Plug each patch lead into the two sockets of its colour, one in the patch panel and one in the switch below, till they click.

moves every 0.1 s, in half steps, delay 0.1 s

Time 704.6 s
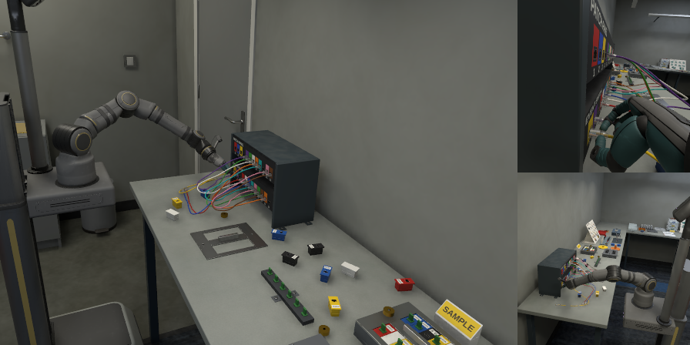C521 R479655646567574508527486405002t513528590i516548592m506537553e372588651

R506500499501500498500t503509496i501491495m500500502
R509500501503500495500t503514493i502487491
R511500502504500491500t504516492i503485490m500500501
R512500503505500489500m500500499
R512502503505500489500
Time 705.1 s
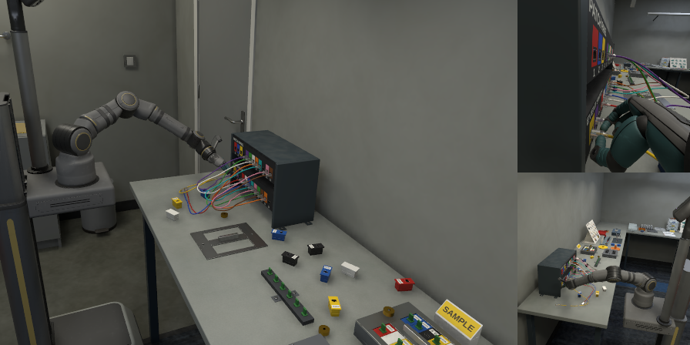C521 R480655646569572509526487404002t513528590i515548592m506537554e372590652

R514502505
R512502503502500494500
hold
hold
R509504501
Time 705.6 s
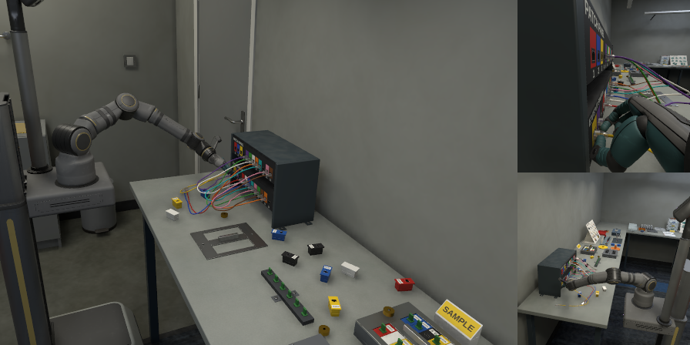C521 R481655647572568509525487404002t513528590i515548592m506537553e371591652

hold
hold
R502502497499500509500
R498500496495498514500
R496500495495498514500
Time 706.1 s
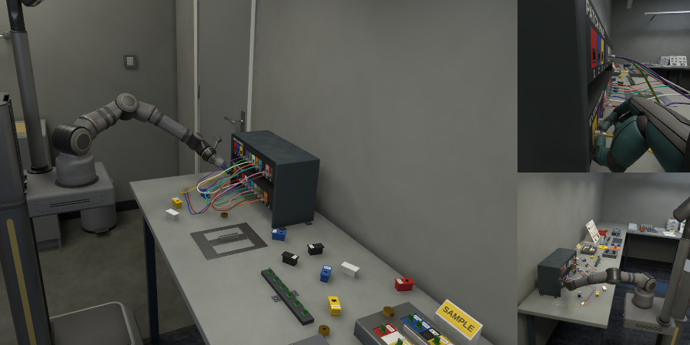C521 R481655647570571509525486404002t514528590i515548592m506537553e372590652

hold
R496500495t503515492i503486490
R496500495t503516491i504485489
hold
hold
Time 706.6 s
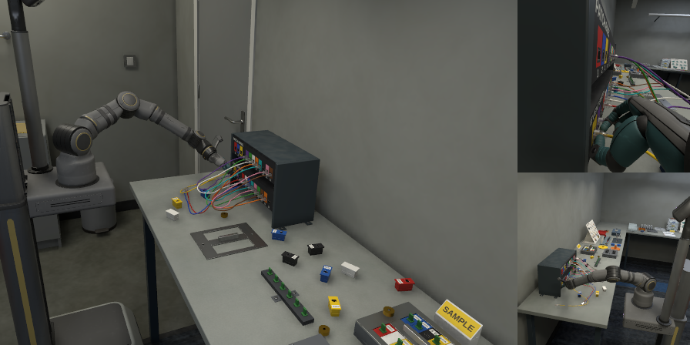C521 R481655647568573508527486405002t514528590i515548593m506537553e373589651

R498500496501502498500
R499500497502502497500t502513494i503488492
Rt501504498i501496497
Rt500499500i500501500
Rt500498500i500502500
